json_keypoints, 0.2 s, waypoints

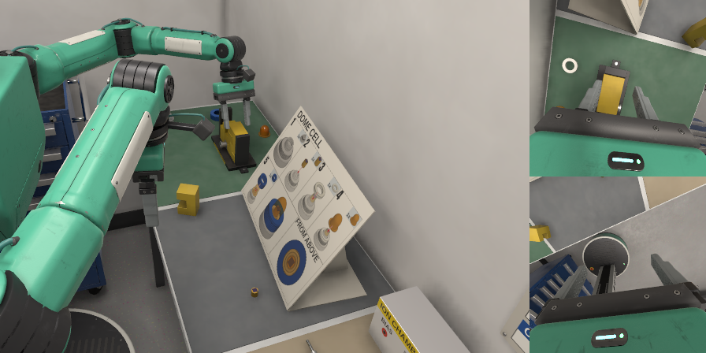R 420 -219 316, 0 0 -100, 0 -100 0, 110. L 627 311 140, 9 -33 -94, -96 -27 0, 54. Camera 483 -848 834, 16 78 -60, 99 -15 7
{"right": {"points": [420.5, -218.4, 435.5, 420.3, -153.6, 315.4, 420.3, -283.6, 315.7]}, "left": {"points": [616.2, 351.0, 253.1, 591.2, 301.5, 140.5, 662.4, 321.2, 140.2]}}

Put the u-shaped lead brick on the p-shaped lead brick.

{"right": {"points": [420.4, -219.5, 435.5, 420.3, -154.6, 315.4, 420.2, -284.6, 315.5]}, "left": {"points": [599.8, 295.9, 272.4, 576.5, 258.1, 155.0, 643.2, 290.0, 154.7]}}
